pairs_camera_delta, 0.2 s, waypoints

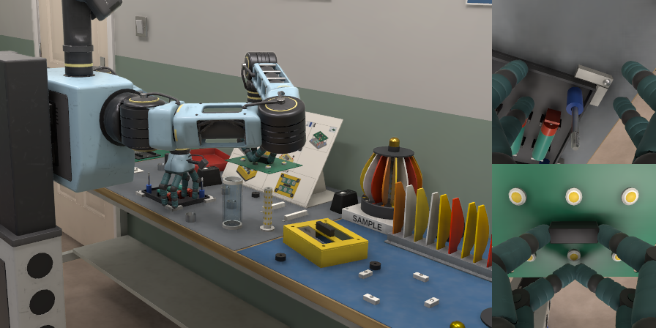R 29 -17 1568, -2 97 26, 70 20 -69, 33, tips 19 -24 131, 19 25 131, -19 6 126, -19 -5 125. L -188 96 1832, -3 96 26, -50 21 -84, 78, tips 19 47 131, 19 -46 131, -19 -46 132, -19 46 132. Base. Camera 604, 2 -97 -26

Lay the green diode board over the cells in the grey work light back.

R: position x=-11 y=-18 z=+12 rotation rx=+0.1 ry=+2.0 rz=+0.6 grip=-15 thumb thumb_x=+0 thumb_y=+25 thumb_z=-9 index index_x=-2 index_y=-40 index_z=-22 middle middle_x=+0 middle_y=-18 middle_z=-11 ring ring_x=+0 ring_y=+18 ring_z=-11 | L: position x=+0 y=-1 z=-1 grip=+3 thumb thumb_x=+0 thumb_y=+1 thumb_z=+0 index index_x=+0 index_y=-2 index_z=-1 middle middle_x=+0 middle_y=-2 middle_z=+0 ring ring_x=+0 ring_y=+2 ring_z=+0 | base forward=+0 left=+0 turn_left=+0.0
